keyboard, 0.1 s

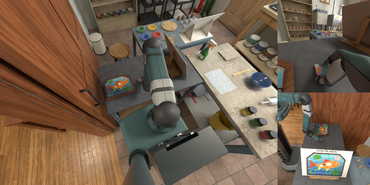R 17 921 577, -50 82 29, 50 0 86, 20, tips 15 22 124, 15 71 125, 7 44 69. Base. Camera 937, 0 90 43, 100 0 0

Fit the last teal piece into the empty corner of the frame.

> r6 i1 e1 j1 x15
